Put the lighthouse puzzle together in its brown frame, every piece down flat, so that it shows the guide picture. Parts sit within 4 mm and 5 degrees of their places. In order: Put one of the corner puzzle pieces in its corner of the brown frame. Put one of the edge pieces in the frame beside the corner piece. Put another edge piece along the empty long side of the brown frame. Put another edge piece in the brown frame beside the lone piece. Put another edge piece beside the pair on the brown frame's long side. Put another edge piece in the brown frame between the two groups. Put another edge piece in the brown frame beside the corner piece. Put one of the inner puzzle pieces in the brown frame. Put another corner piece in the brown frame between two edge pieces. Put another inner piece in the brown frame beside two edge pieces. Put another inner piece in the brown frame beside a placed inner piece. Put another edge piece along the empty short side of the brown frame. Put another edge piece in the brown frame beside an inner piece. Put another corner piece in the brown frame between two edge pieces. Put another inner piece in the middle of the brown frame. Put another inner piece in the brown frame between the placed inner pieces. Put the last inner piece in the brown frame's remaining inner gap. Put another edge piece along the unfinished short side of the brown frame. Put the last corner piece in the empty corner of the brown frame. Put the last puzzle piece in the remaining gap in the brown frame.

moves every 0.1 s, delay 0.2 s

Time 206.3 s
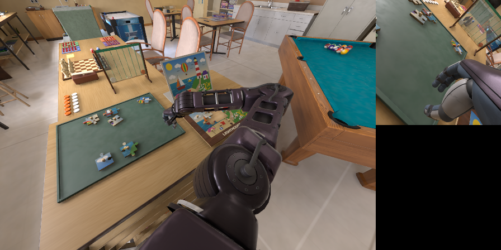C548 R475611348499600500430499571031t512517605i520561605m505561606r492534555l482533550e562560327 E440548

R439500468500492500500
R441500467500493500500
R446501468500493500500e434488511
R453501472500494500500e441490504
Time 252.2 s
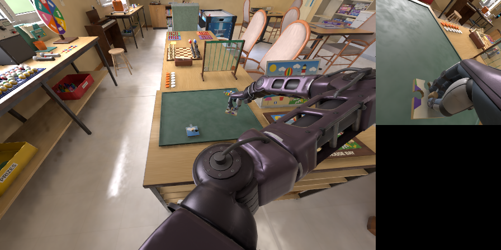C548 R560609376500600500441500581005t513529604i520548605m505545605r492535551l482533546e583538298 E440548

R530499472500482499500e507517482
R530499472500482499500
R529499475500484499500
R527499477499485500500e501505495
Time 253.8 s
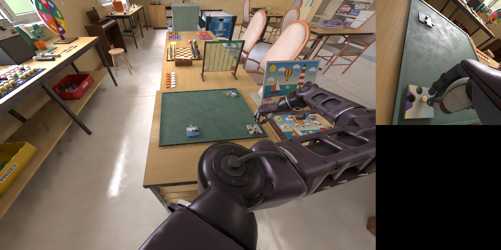C548 R585611353500600500410499543008t513528605i520547606m505550605r492534556l482533550e589551284 E440548

R498500500500512499500i499502500
R498501500500511500500
R498502500500508500500
R498503499500505500500
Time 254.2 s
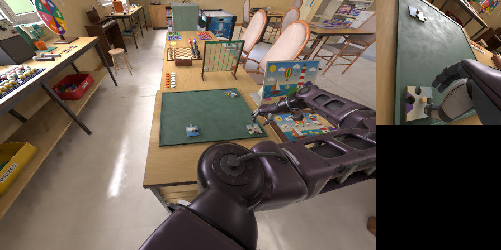C548 R585611354500600500417500555031t513518604i520561606m505561606r492534556l482533550e590550281 E440548

hold
R499500500501501500500
hold
hold
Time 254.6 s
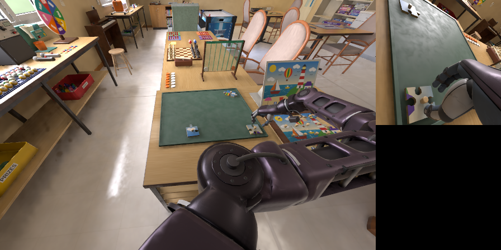C548 R584612353500600500422500562031t513517604i520561606m505561606r492534556l482533550e590550279 E440548

hold
R498500499
Rt500505500i500494500m500495500
R498505499m500494500
R498511500499500500500t500505500i500493500m500494500
R498516500t500504500i500493499m500494499
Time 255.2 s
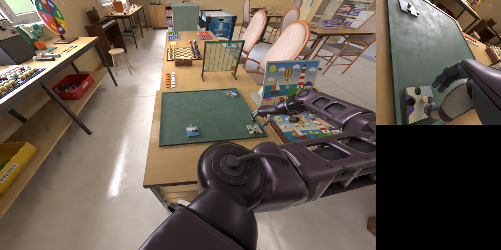C548 R584612354500600501422500562026t513520604i520558606m505559606r492534556l482533550e590550279 E440548

R499517500t500504500i500493499m500494499
R499514499t500504500i500494500m500495500
R498509499t500504500i500496500m500496500
Rt500504500i500495500m500496500
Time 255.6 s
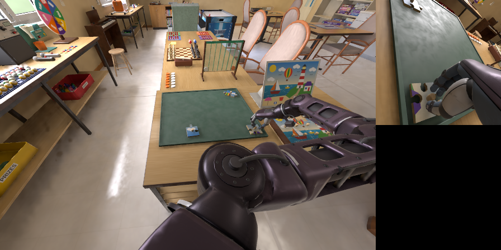C548 R584619354500600500422500562013t513525604i520550605m505551605r492534556l482533550e590554280 E440548

R499501500t500504500i500495500m500495500
Rt500501500i500495500m500495500
Rt500504499i500499499m500499499r500500499l500500499
Rt500505498r500500498l500500498
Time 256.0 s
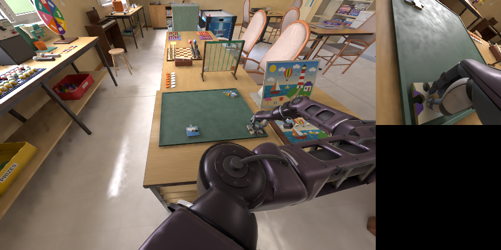C548 R584621354500600500422500562006t513528605i520545606m505547606r492534556l482533550e590555280 E440548

Rr500500497
Ri499499499l501500498
Rt500503499m500498499r500500498l501500498
hold
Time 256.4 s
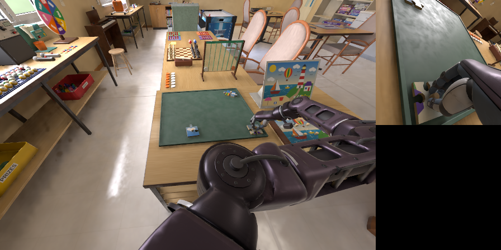C548 R584621354500600500422500562005t513529604i520546605m505548605r492534553l482533549e590555280 E440548

R497499500
Rr499501499
hold
hold
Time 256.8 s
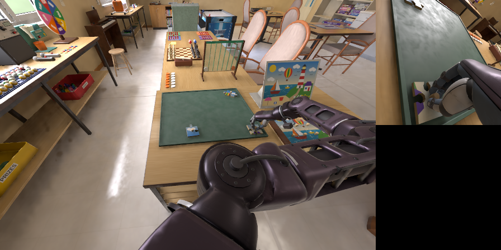C548 R584621354500600500422500562005t513529604i520546605m505548605r492534552l483533547e590555280 E440548

R499493500
R499487500e500490500
R498482499
R499481499
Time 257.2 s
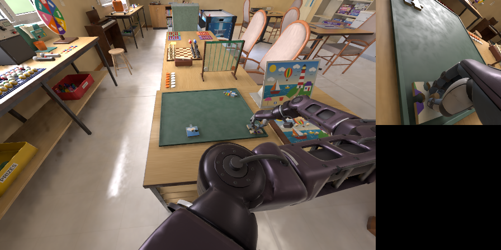C548 R584619354500600500422500562005t513529604i520546605m505548605r491534551l482533547e590555280 E440548

R504483499
R510486500
R518490500500499500500
R523494500500498500500
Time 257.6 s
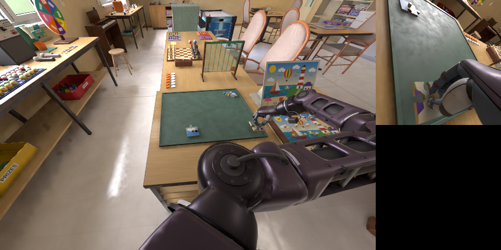C548 R585613354500600500422500562005t513529604i520546605m505548605r491534551l482533547e590550279 E440548

R520499500500498500500
R513502499
R505502499
R501501499500500499500
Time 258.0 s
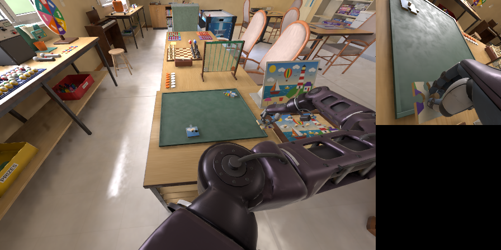C548 R594611354499600500420500561005t513529604i520546605m505548605r491534551l482533547e590552282 E440548

R499500500
hold
hold
B498499500
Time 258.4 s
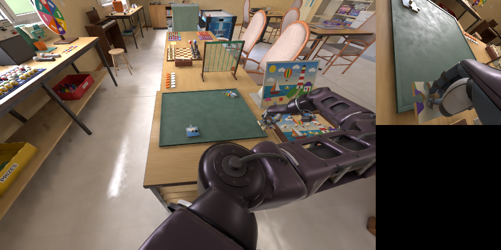C548 R595612354500600500420500560005t513529604i520546605m505548605r491534551l482533547e590553282 E440548

B492494500
B484488500
B475482500
B467477500
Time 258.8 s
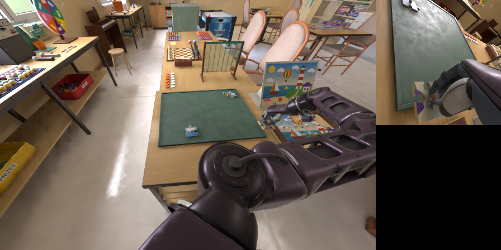C548 R596611354501600500420501561005t513529604i520546605m505548605r491534551l482533547e590553283 E440548

B459471500
B454468500
B450464501
B447462501
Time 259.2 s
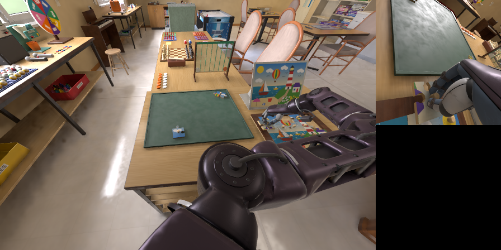C548 R595612354500600500420500561005t513529604i520546605m505548605r491534551l482533547e587553283 E440548

B445461500
B445461500
B447462500
B450465500
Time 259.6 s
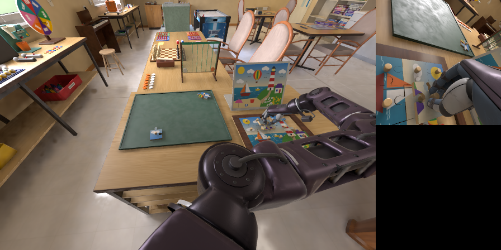C548 R595612354500600500420500561005t513529604i520546605m505548605r491534551l482533547e586553282 E440548

B453467500
B459471500
B466476500
B474481501
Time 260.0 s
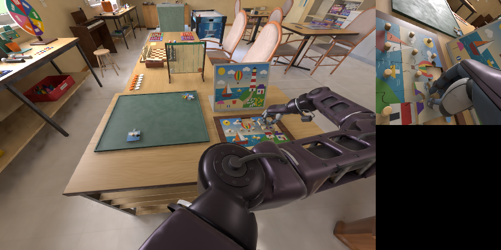C548 R595612354500600500420500561005t513529604i520546605m505548605r491534551l482533547e586553282 E440548

B482487501
B490493500
hold
hold
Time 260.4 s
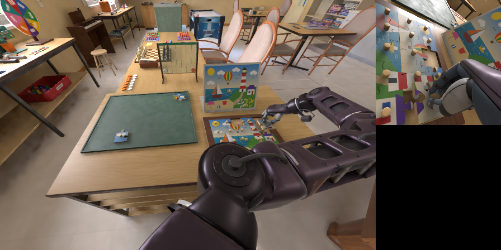C548 R594612354500600500420500560005t513529604i520546605m505548605r491534551l482533547e588553282 E440548

hold
Rm500497499l500501499
hold
hold
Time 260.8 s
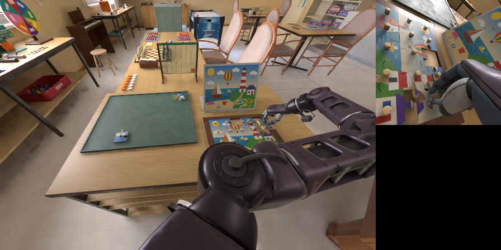C548 R595612354500600500420500561005t513529604i520546605m505548605r491534551l482533547e590553282 E440548

hold
hold
R499502499
R499504499501499499500
R499505498
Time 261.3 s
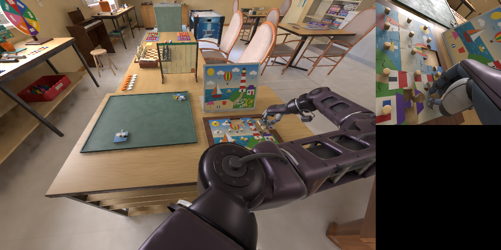C548 R595612354500600500420500561005t513529604i520546605m505547605r491535551l482534546e590553283 E440548

R499505498
R498505498501499500500
R498505499
R499505499
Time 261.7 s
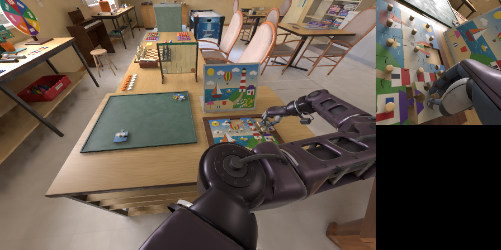C548 R595614353501600501420500560005t513529604i520546605m505547605r491535551l482534546e590554282 E440548

R499505499501500499500
R498506499
R498506499
R499505500
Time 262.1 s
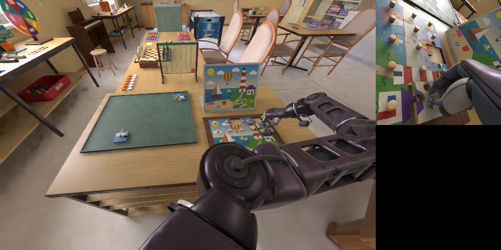C548 R595617353501600502419500559005t513529604i520546605m505547605r491535551l482534546e590556282 E440548

R499503500
R499502499
R498503499
R499504499
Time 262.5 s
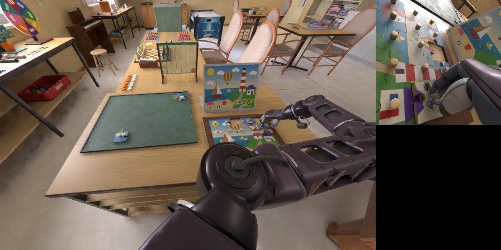C548 R595619353501600502419500559005t513529604i520546605m505547605r491535551l482534546e590558282 E440548

R499504499500501500500
R499503499
R499502499
hold
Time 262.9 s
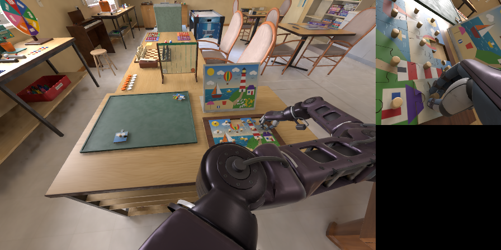C548 R595621353501600502420500560005t513529604i520546605m505547605r491535551l482534546e590559282 E440548

hold
R499499499t501503500i500499500
Rt500501500m500499500
Rt500499500i500501500m500501500
R498499500t500497500i500503500m500503500
R498498500t500495500i500505500m500505500
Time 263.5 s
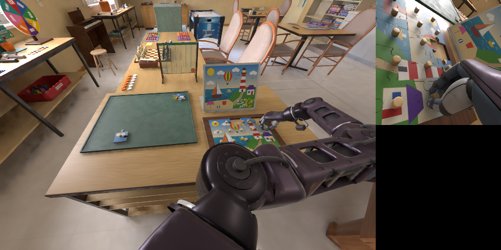C548 R595621353501600502420500560006t513528604i520546605m505548605r491535551l482534546e590559281 E440548

R499496500t500489500i500514500m500513500r500500502l500500501
R499491499t500492500m500511500l500499502
R497486500l500499502
R489483501500498500500r500500502l501499502
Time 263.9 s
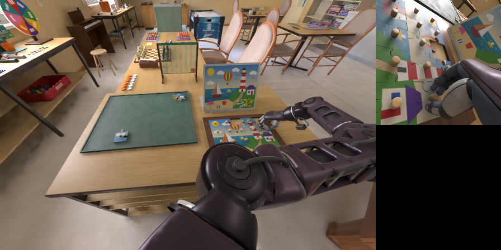C548 R595620353501600502420500560023t513520604i520556605m505557605r491534552l482534547e590559281 E440548

R479483504500495500500l501499502
R461487508500491500500l500500501e500486505
R446491510500487499500r500500501l500500501
R436494510499485500500
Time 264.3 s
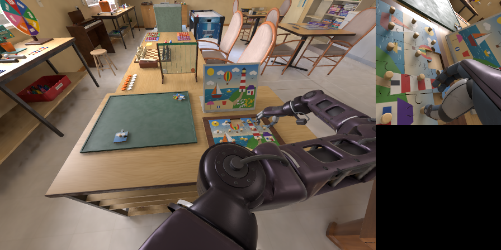C548 R590614354501600502417500556031t513518604i520561605m505561605r491534554l482533549e590555281 E440548

R433496510499484500500
R433498509500484500500
R433499507500484500500e491496528
R434498506500484501500e488494532
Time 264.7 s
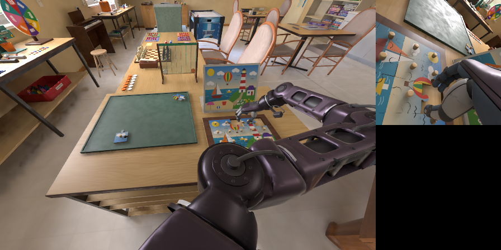C548 R564612358502600502407501537031t513517604i520561605m505561605r491534555l482533550e589551286 E440548

R433498505499483501500e486496533
R434499503499484500500
R434500502500484500500
R434500500500484500500
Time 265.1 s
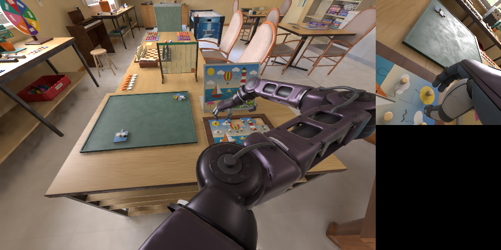C548 R537611361501600501401501514031t513517604i520561605m505561605r491534555l482533550e584547299 E440548

R434499499500484501500
R434500497500484501500
R434500496500484500500
R434499495500484500500
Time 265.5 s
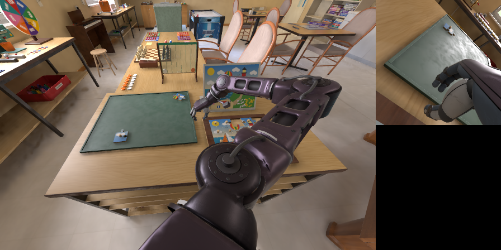C548 R510611361501600501400501491031t513517604i520561605m505561605r491534555l482533550e575548314 E440548

R435499494500484500500
R434500492500484501500
R435500490500484501500
R435500489500484500500
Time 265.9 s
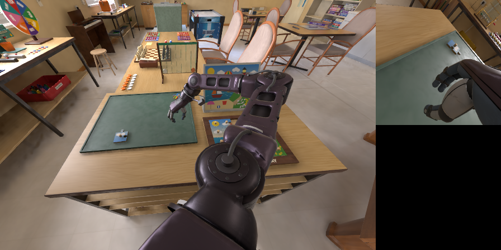C548 R483611358501600501405501468031t513517604i520561605m505561605r491534555l482533550e559552330 E440548

R435499488500484500500
R435500486500484501500e440507517
R436500485500484501500e436505512
R436499484500484500500
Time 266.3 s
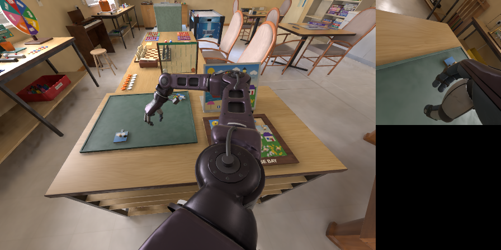C548 R456611354501600500415501447031t513517604i520561605m505561605r491534555l482533550e537557341 E440548

R436500482500484500500
R441501482500486501500
R450502484501488501500
R465502488501491501500
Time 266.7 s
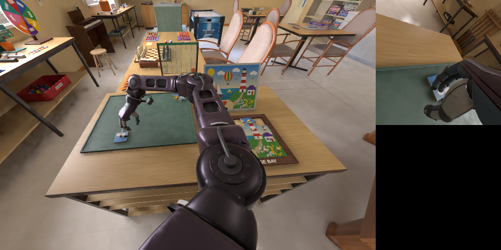C548 R430612347501600499430500429031t513517604i520561605m505561605r491534555l482533550e509560344 E440548

R478502491501494500500
R490502495500497500500
hold
hold
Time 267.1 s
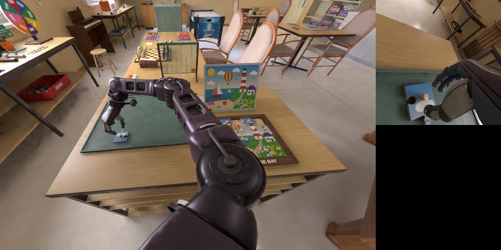C548 R417613343501600500439500421031t513518604i520561605m505561605r491534555l482533550e490562340 E440548

hold
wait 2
R501499499
hold
hold
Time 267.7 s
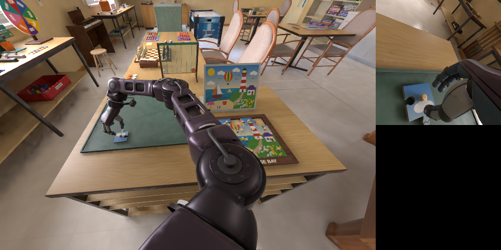C548 R416613343500600500439500421031t513518604i520561605m505561605r491534555l482533550e489562339 E440548

R501499498
hold
hold
R501505497t500505500i500495500m500495500
R502511496
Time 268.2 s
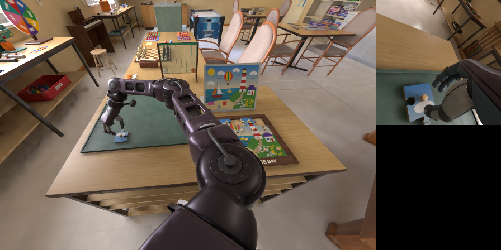C548 R416613343500600500439500421031t513518604i520561605m505561605r491534555l482533550e489562339 E440548

R502515496i500495500m500495500e502504500
R501516497t500504500i500495500m500495500
R500512498t500504500i500495500m500495500
R500508498i500495500m500495500
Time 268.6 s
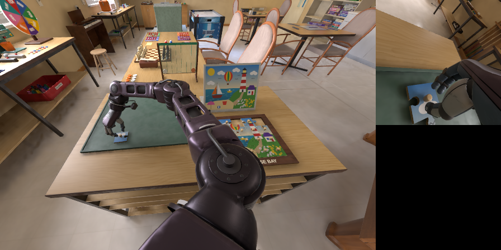C548 R417617342500600500439500421022t513522604i520556605m505556605r491534555l482533550e490563339 E440548

R500504499t500504500i500495500m500495500
Rt500504500i500495500m500495500
Rt500504500i500495500m500495500
R501499498t500504500i500495500m500494500
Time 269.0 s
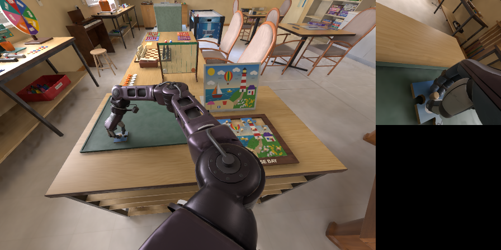C548 R417621342500600499439500421012t513526604i520550605m505550605r491534555l482533550e489565339 E440548

Rt500501500m500499500
R501499499501500500500t500505498i499498499m500498498r500500499l500500499
Rt500506498r500500498l500500498
R500499499l501500498
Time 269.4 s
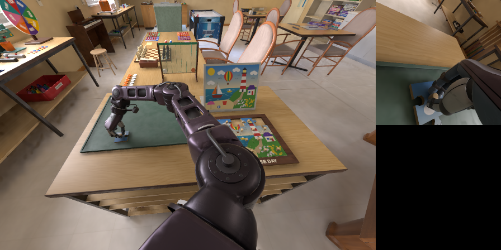C548 R417621342500600500439500421006t513528605i520546606m505546606r491534555l482533550e489565339 E440548

R500496499r500500498l501500498
R500490499
R505483500500503501500
R513478502500507501500r500501498l500501499
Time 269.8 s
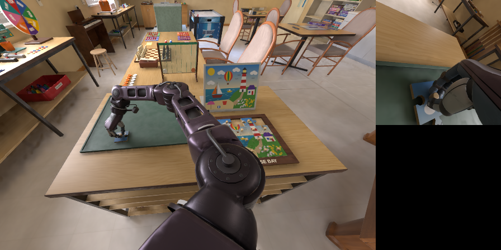C548 R417621342500600500439500421006t513529604i520547606m506547605r491534553l482533548e489565339 E440548

R528479506500514500500
R545483511500523500500
R558490514499530500500
R562493514499532500500
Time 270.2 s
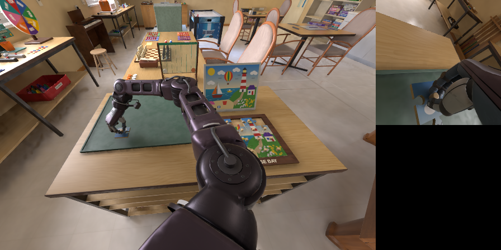C548 R422613343500600501431500428006t513529604i520547606m506547605r492535551l482534546e499561342 E440548

R564496514499533500500
R563497513500533500500
R563498513500533500500
R563499512499533500500
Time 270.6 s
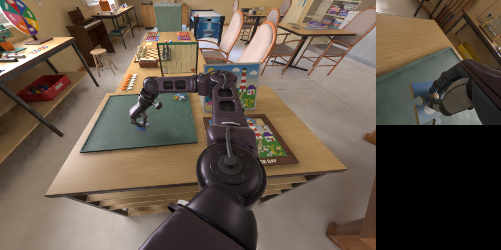C548 R447610350499600500406500465005t513529604i520547606m506547605r492535551l482534546e531557342 E440548

R564499511499534500500e558492467
R564499511499534499500e553493464
R563499511500533499500e546493462
R563500510500533500500e542492459
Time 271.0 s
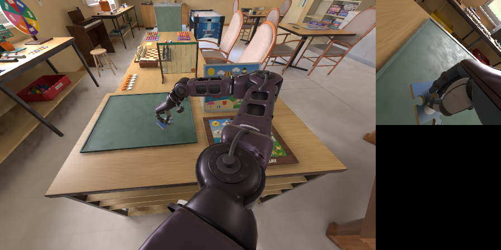C548 R473609355499600500401499512005t513529604i520547606m506547605r492535551l482534546e558552331 E440548

R564501509499534500500e537492458
R564500508499534500500e530495459
R564499508500534499500e526496460
R563499508500533499500e522501461
